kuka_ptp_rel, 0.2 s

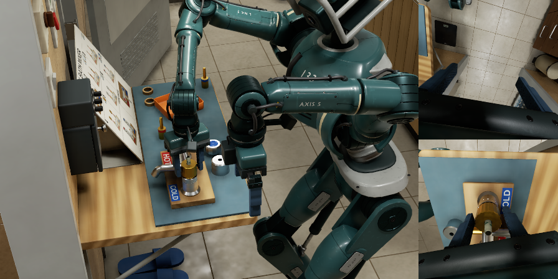R joints 112 7 -118 94 113 -65 152, 425 14 104, 0 0 -100, 97 23 0, 53. L joints -2 135 7 81 134 -99 -1, 372 466 395, 0 0 -100, 0 100 0, 110. Torso joints 348. Base. Camera 601 1456 1263, -13 -80 -59, -98 19 -4

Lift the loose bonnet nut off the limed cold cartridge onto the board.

R: PTP_REL {A1 0.29, A2 -0.16, A3 -0.42, A4 0.02, A5 0.42, A6 0.38, A7 7.18}
L: PTP_REL {A1 -0.06, A2 0.06, A3 0.05, A4 -0.01, A5 0.03, A6 0.01, A7 0.03}
